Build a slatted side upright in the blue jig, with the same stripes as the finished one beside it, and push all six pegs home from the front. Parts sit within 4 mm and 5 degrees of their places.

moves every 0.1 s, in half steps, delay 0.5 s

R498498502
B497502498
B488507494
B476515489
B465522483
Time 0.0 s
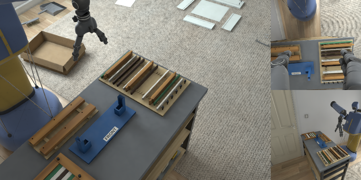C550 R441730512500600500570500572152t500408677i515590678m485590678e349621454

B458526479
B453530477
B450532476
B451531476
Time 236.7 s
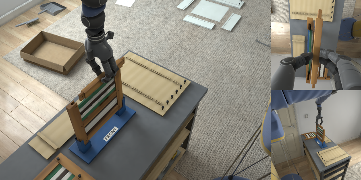C550 R467695434500600500580500441014t500482676i515519678m485518678e550575511

hold
Rt500521491m500481492
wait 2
R482500501502498496500e438486398
R462502501502498492500e425474367
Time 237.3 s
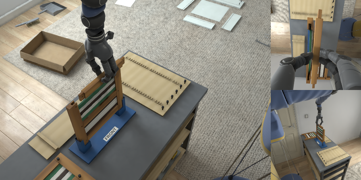C550 R467695434500600500580500441014t500482676i515519678m485518678e551575511

R458502498500498490500e427484367
R464500499500498492500e432504379
R482502503
R498508506
R506506508
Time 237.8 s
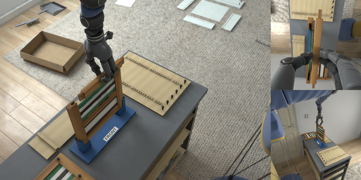C550 R465695434501600500581499441014t500482676i515519678m485518678e549573508

R506506504
R504512502
R502518502
R500514500
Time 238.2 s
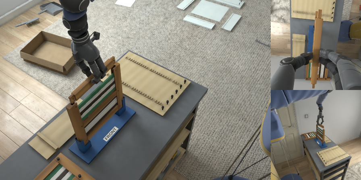C550 R457695433507600500581495442014t500482676i515519678m485518678e543571499

R500510500498500502500
R502510502496500504500
R506512506494500506500
R506516508
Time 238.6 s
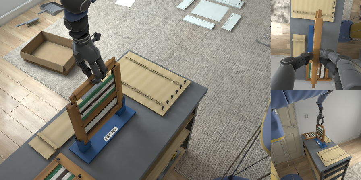C550 R458697434506600500581495442014t500482676i515519678m485518678e543572499

R504520506
R502514502
hold
hold
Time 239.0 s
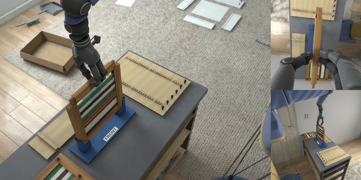C550 R457699433505600499581495442014t500482676i515519678m485518678e543574500

hold
hold
hold
R504502504
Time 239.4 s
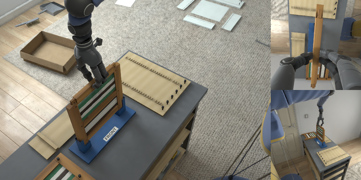C550 R457703433504600497581495442014t500482676i515519678m485518678e544577502

R504502504
hold
hold
hold
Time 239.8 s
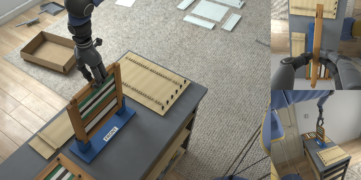C550 R457702433503600497581496442014t500482676i515519678m485518678e544577502

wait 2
R504514504
R504526504
R504524504
R502518504t500516494i500486495m500485494
R504512504t500505498i500495498m500495498
R504506502t500499500i500501500m500501500
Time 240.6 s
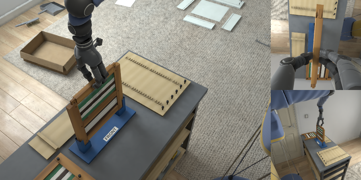C550 R457703433504600497581496442014t500482676i515519678m485518678e544577502

Rt500498500i500502500m500502500
Rt500497500i500503500m500503500
Rt500496500i500504500m500504500
Rt500494500i500505500m500505500
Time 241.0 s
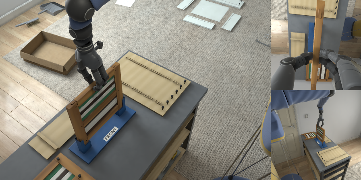C550 R457707434504600497581495442014t500482676i515519678m485518678e543580502

R504500504t500496500i500503500
R504484504m500502500
R504464504t500503500i500497500m500496500
R512460500500508500500t500505500i500496500m500495500
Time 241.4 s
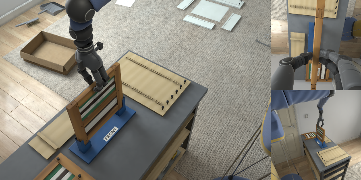C550 R457707433503600497581496442019t500479676i515521678m485520678e543580502

R520466497500520500500i500496500
R526474495500530498500t500502500i500499500m500499500e468496443
R530480493502534498500t500507498i500495499m500494499
R532484491502534498500t500501500i500499500m500499500
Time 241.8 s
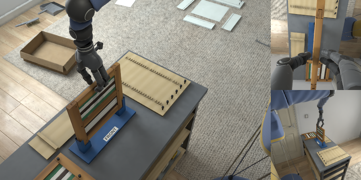C550 R457706434503600497581496442029t500474676i515525678m485525678e544579502

R532484491500536500500t500505498i500496499m500495498
R532484493500538500500t500497501i500500501m500502501e468484443
R534484493500538498500e464470433
R532482491500536498500i500501501e464486439
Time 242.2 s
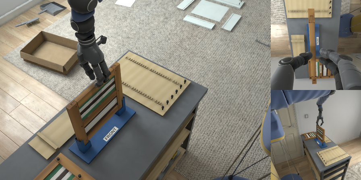C550 R461698432503600497572495431020t500478676i515521678m485520678e546575505

R532482489500536498500m500501500
R532484491500536498500e464498445
R532484493502536500500e464472435
R532482493502536500500e464470435
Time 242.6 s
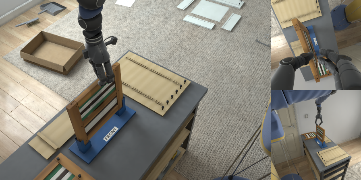C550 R467694430502600497550496414013t500482675i515518677m485517677e549573509

R532482491500536498500e462488439
R532484491500536498500
R532484491500536498500
R530484493500532500500e460484436
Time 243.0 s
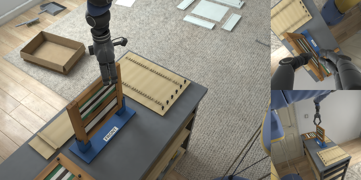C550 R474690427502600497524496403018t500479676i515519678m485519678e552571512

R526486495500530500500e461462426
R520488497500522498500e457472426
R516492497500516498500e454492432
hold
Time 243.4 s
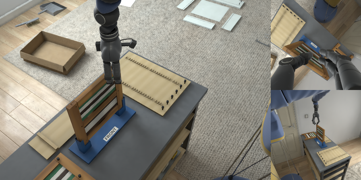C550 R481685424501600497495497400018t500479676i515519678m485519678e554566513

R504502504500502500500
hold
hold
hold
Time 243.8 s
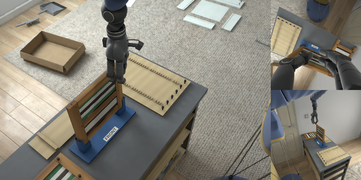C550 R486682422501600497474497404018t500479676i515519678m485519678e556561513

hold
R502500502
hold
hold
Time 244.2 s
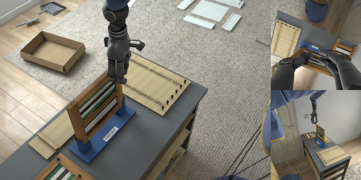C550 R487682422501600497470498405018t500479676i515519678m485519678e557561514

B500501499
B501506492
B502516477
R500502500 B504528460
B506538447
B508543440
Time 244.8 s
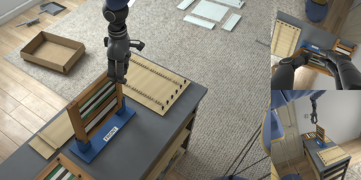C550 R487682421501600497470498405018t500479676i515519678m485519678e557561513

B508545437
B507543438
B507535447
B506525462
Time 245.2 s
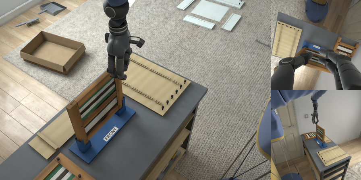C550 R487681428501600497463497407018t500479676i515519678m485519678e562561513

B502516479
B499510490
B497512485
B496522469
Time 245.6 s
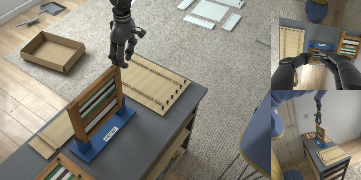C550 R491682445499600496446497416018t500479676i515519678m485519678e575561510

B494532453
B493538443
B493542438
B493543438
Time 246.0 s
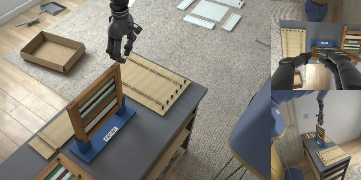C550 R487682448500600497440498420018t500479676i515519678m485519678e577560505

B494541442
B495532453
B496522467
B497511484
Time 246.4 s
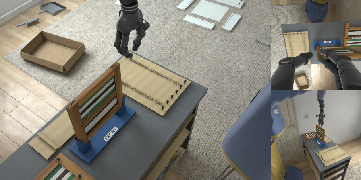C550 R496682456499600497430497429018t500479676i515519678m485519678e589561500

B497507489
B493513479
B487523463
B483532449
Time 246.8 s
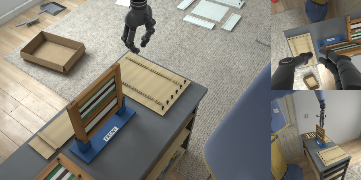C550 R504682463499600497419498442018t500479676i515519678m485519678e605561491

B481538440
B480540437
B480538439
B483532448
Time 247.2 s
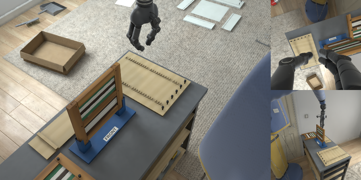C550 R509682466499600497415497447018t500479676i515519678m485519678e610561487

B487524461
B492514477
hold
hold
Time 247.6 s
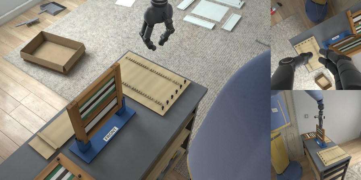C550 R522682465498600498407498463018t500479676i515519678m485519678e626560469

hold
hold
hold
hold
